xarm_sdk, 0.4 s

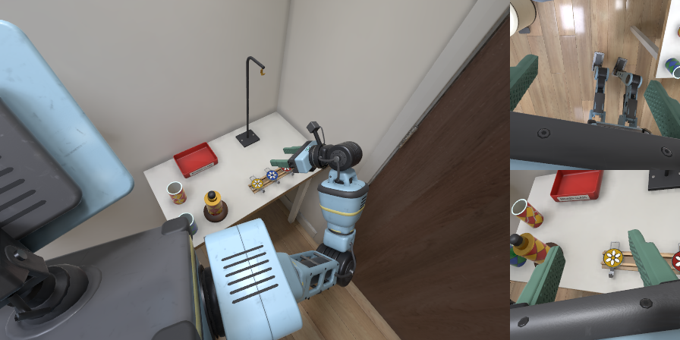R 412 -468 238, 64 51 -57, 53 -83 -14, 66. L 493 252 490, 0 0 -100, 0 -100 0, 110. Base. Camera 8 -223 808, 54 -21 -81, -33 -94 2
right.set_servo_cartesian([412.3, -468.0, 237.9, -166.6, -53.9, 21.7])
right.set_gripper_position(512)
left.set_servo_cartesian([493.4, 252.1, 490.3, 180.0, 0.0, 0.0])
left.set_gripper_position(850)
base.move(0.0, 0.0, 0.0)

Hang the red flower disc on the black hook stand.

right.set_servo_cartesian([432.7, -537.5, 168.7, -175.3, -51.2, 17.1])
base.move(0.0, 0.1, 0.0)
